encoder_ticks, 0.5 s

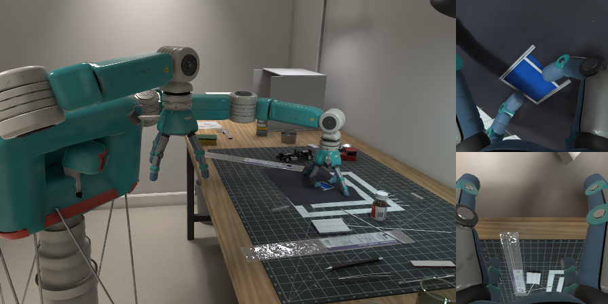R joints 116 26 -70 83 110 -97 -6, 417 29 949, 0 0 -100, 0 100 0, 126, tips 0 -73 123, 72 0 123, 0 72 123, -72 0 123. L joints 76 67 -66 46 -87 88 -122, 569 560 763, -1 0 -100, -44 -90 0, 31, tips 0 23 111, 92 0 112, 0 -22 110, -91 0 113. Torso joints 265. Camera 923 -551 1228, -52 80 -31, 83 55 3
3373,2346,1253,2993,3298,942,1980,126,0,-73,123,72,0,123,0,72,123,-72,0,123,2913,2813,1291,2566,1053,3045,663,31,0,23,111,92,0,112,0,-22,110,-91,0,113,265

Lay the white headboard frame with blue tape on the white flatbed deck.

3373,2346,1253,2993,3298,941,1980,126,0,-73,123,72,0,123,0,72,123,-72,0,123,2918,2818,1291,2571,1053,3052,665,17,0,20,109,88,0,115,0,-17,108,-87,0,116,265
